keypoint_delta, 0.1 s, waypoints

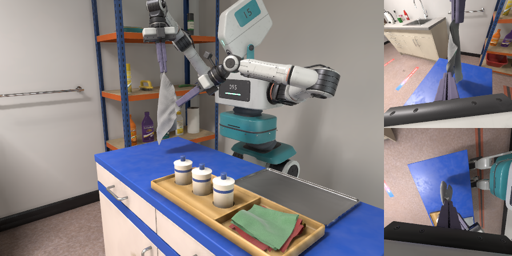R -119 40 1183, 10 99 -14, 96 -6 29, 2. L -49 166 1099, -75 57 32, 39 0 92, 2. Base. Camera 404, 0 24 97, 100 1 0

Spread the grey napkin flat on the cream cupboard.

R491507499495498489486500489 L492476493511521483513518492 B501500500
